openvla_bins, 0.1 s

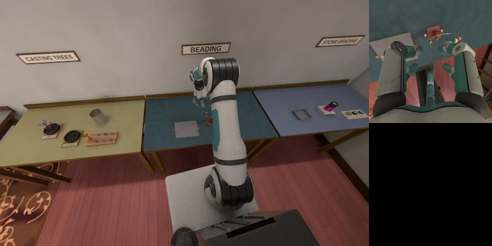R 146 -160 1004, 29 53 80, 52 62 -59, 59, tips 0 -38 146, 36 -12 146, 22 30 146, -22 30 146, -36 -12 146. Camera 1799, 0 -58 -81

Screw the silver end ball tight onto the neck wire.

done
